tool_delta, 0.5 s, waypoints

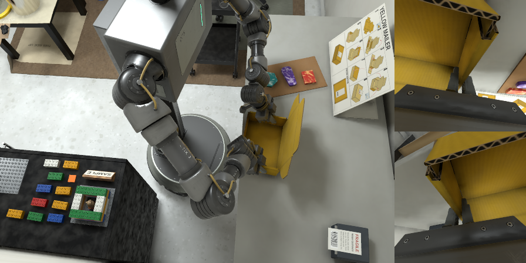R 184 1251 381, 51 85 -14, 26 0 97, 9. L 248 1253 608, 51 85 -14, 25 0 97, 9. Base. Camera 2101, -7 91 41, 100 7 0

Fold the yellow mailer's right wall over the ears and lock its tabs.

R469532519506500510497 L449531532506500510491 B500500500
